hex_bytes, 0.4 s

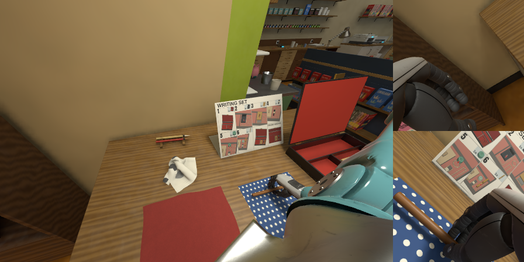R 330 548 279, -7 97 24, -28 -25 93, 7, tips 16 36 124, 21 59 125, 5 58 125. L -494 370 -12, 0 100 1, 47 1 -88, 23, tips 15 -28 124, 21 -66 125, 4 -66 125. Base. Head -36 39. Camera 1375, 0 63 78, 100 0 0

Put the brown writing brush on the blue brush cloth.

8067E888B97F80F801FFF800800800800800800800800800800800800800800800C2E800800800800800800800800800800800800800800
